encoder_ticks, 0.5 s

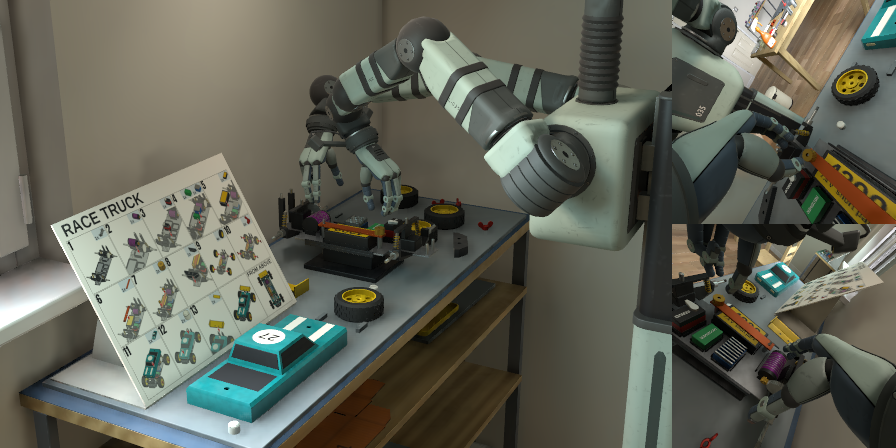R joints 105 -1 24 35 -38 -72 -39, 583 -13 143, -21 -7 -98, 4 100 -8, 81, tips 13 -10 104, 19 88 105, 5 85 106, -8 34 55. L joints 132 -12 17 78 -22 -88 -151, 434 53 150, 0 -1 -100, 97 -24 1, 24, tips 13 -21 104, 20 -57 106, 5 -57 106, -9 -34 55. Torso joints 677. Base. Camera -366 1640 772, 46 -82 -35, -87 -49 -1
3247,2039,2321,2448,1618,1229,1602,81,13,-10,104,19,88,105,5,85,106,-8,34,55,3549,1908,2240,2941,1801,1041,329,24,13,-21,104,20,-57,106,5,-57,106,-9,-34,55,677,0,0,2048

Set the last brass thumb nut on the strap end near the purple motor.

3277,2056,2296,2475,1618,1265,1630,65,13,3,105,20,80,106,5,79,106,-8,33,55,3550,1907,2240,2941,1801,1042,329,24,13,-21,104,20,-58,106,5,-57,105,-9,-34,55,677,0,0,2048
